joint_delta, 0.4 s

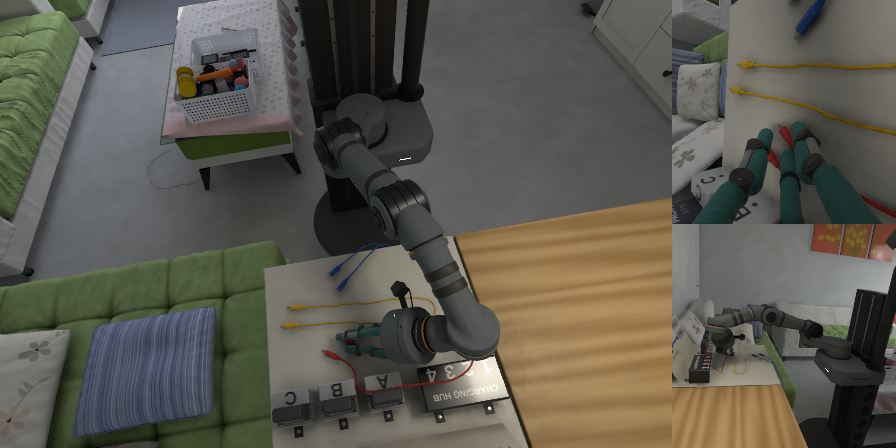R joints 29 -46 65 44 -80 123 -65, 618 -134 782, -22 -69 -69, -71 60 -37, 25. Torso joints 560. Base. Camera 790 -115 1582, -50 0 -86, 15 98 -9

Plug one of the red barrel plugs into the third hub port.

R509490516478495508490500 T499 B500500500
